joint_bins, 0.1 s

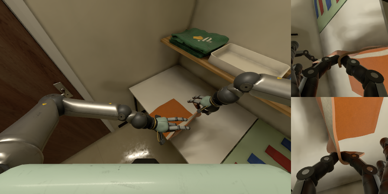R joints 98 74 -110 126 -67 -18 104, 458 -350 984, 27 1 -96, 79 56 23, 0, tips 0 -9 145, 23 78 145, 0 8 147, -23 78 145. L joints 63 29 -100 122 -19 -20 65, 329 -167 984, 2 -84 -54, -5 54 -84, 0, tips 0 11 145, 23 -78 145, 0 -5 148, -23 -78 145. Torso joints 825. Base. Head 0 53. Camera 129 -2 1544, 60 0 -80, 0 -100 0

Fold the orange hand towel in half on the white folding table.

128 128 128 128 128 128 128 0 128 128 128 128 128 128 128 128 128 128 128 128 128 128 128 128 128 128 128 0 128 128 128 128 128 128 128 128 128 128 128 128 128 128 128 128 128 128
